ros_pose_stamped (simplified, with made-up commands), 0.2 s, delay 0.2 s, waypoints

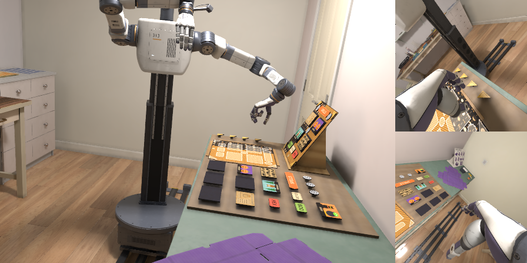R 478 93 478, 0 0 -100, 100 0 0, 96, tips 15 -12 123, 21 106 124, 4 106 125, -13 107 122, -28 104 102. L 253 524 135, -1 0 -100, 51 86 0, 33, tips 15 -23 124, 24 -71 126, 7 -71 125, -10 -40 66, -21 -39 59. Base. Camera 1941 -5 517, -96 12 -26, 9 99 10
right_pose: {position: {x: 0.4784, y: 0.0933, z: 0.4784}, orientation: {x: -0.708, y: -0.707, z: 0.000, w: 0.000}}
right_gripper: {position: 0.0960}
right_thumb: {thumb_x: 0.0150, thumb_y: -0.0120, thumb_z: 0.1231}
right_index: {index_x: 0.0211, index_y: 0.1056, index_z: 0.1242}
right_middle: {middle_x: 0.0040, middle_y: 0.1063, middle_z: 0.1253}
right_ring: {ring_x: -0.0125, ring_y: 0.1067, ring_z: 0.1216}
right_little: {little_x: -0.0281, little_y: 0.1044, little_z: 0.1022}
left_pose: {position: {x: 0.2533, y: 0.5244, z: 0.1354}, orientation: {x: -0.264, y: -0.965, z: 0.001, w: 0.002}}
left_gripper: {position: 0.0334}
left_thumb: {thumb_x: 0.0151, thumb_y: -0.0225, thumb_z: 0.1242}
left_index: {index_x: 0.0236, index_y: -0.0708, index_z: 0.1255}
left_middle: {middle_x: 0.0065, middle_y: -0.0710, middle_z: 0.1253}
left_ring: {ring_x: -0.0101, ring_y: -0.0399, ring_z: 0.0659}
left_little: {little_x: -0.0211, little_y: -0.0387, little_z: 0.0592}
base: {forward: 0.0000, left: 0.0000, turn_left: 0.000}

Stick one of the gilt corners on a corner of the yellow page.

right_pose: {position: {x: 0.4787, y: 0.0932, z: 0.4777}, orientation: {x: -0.708, y: -0.707, z: -0.001, w: 0.001}}
left_pose: {position: {x: 0.2259, y: 0.5319, z: 0.0667}, orientation: {x: -0.468, y: -0.884, z: -0.001, w: -0.001}}
left_gripper: {position: 0.0332}
left_thumb: {thumb_x: 0.0152, thumb_y: -0.0221, thumb_z: 0.1247}
left_index: {index_x: 0.0238, index_y: -0.0702, index_z: 0.1257}
left_middle: {middle_x: 0.0058, middle_y: -0.0710, middle_z: 0.1254}
left_ring: {ring_x: -0.0102, ring_y: -0.0401, ring_z: 0.0662}
left_little: {little_x: -0.0208, little_y: -0.0387, little_z: 0.0593}
base: {forward: 0.0004, left: 0.0000, turn_left: 0.000}
